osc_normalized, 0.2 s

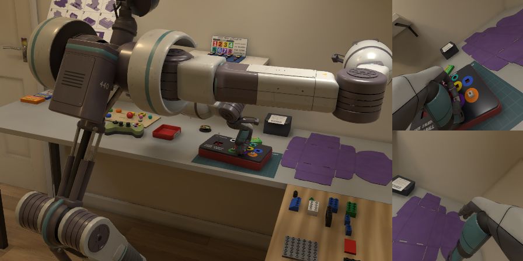R 713 -635 282, 0 1 -100, 99 -16 0, 119, tips 21 -14 152, 30 130 154, 6 130 155. L 580 -244 45, 1 1 -100, -100 -7 -1, 1, tips 25 -41 133, 28 -71 135, 9 -55 79. Base. Camera -881 -785 729, 83 43 -36, 48 -88 5

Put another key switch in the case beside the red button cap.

[0.000, 0.000, 0.000, 0.000, 0.000, 0.000, -1.00, 0.000, 0.000, 0.000, 0.000, 0.000, 0.000, 0.000, 0.000, 0.000, 0.000, 0.000, 0.000, 0.000, 0.000, 0.000, 0.97, -0.006, 0.039, 0.007, -0.001, -0.032, 0.012, 0.000, 0.000, 0.000, 0.000, 0.000, 0.000]
